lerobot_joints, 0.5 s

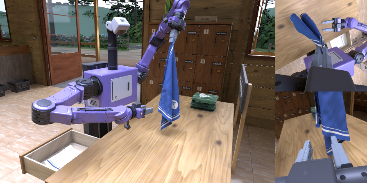R joints 76 77 88 138 -7 -27 -87, 361 -40 1006, 9 99 -13, 100 -9 0, 42. L joints 164 21 51 61 43 -139 74, 400 120 1377, 0 -37 -93, -34 -87 35, 2. Torso joints 694. Base. Camera 935 -878 1414, -58 76 -29, 79 62 2
{"right_j1.pos": 76.1, "right_j2.pos": 77.2, "right_j3.pos": 88.2, "right_j4.pos": 137.7, "right_j5.pos": -6.6, "right_j6.pos": -26.9, "right_j7.pos": -86.6, "right_grip.pos": 45, "left_j1.pos": 164.4, "left_j2.pos": 21.2, "left_j3.pos": 50.9, "left_j4.pos": 60.7, "left_j5.pos": 42.6, "left_j6.pos": -139.3, "left_j7.pos": 74.4, "left_grip.pos": 2, "t1.pos": 694.1, "forward.pos": 0.0, "left.pos": 0.0, "turn_left.pos": 0.0}

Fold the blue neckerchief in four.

{"right_j1.pos": 42.4, "right_j2.pos": 64.8, "right_j3.pos": 108.2, "right_j4.pos": 140.2, "right_j5.pos": 7.8, "right_j6.pos": -9.4, "right_j7.pos": -125.1, "right_grip.pos": 45, "left_j1.pos": 164.5, "left_j2.pos": 21.3, "left_j3.pos": 50.9, "left_j4.pos": 60.8, "left_j5.pos": 42.6, "left_j6.pos": -139.2, "left_j7.pos": 74.3, "left_grip.pos": 0, "t1.pos": 694.1, "forward.pos": 0.0, "left.pos": 0.0, "turn_left.pos": 0.0}
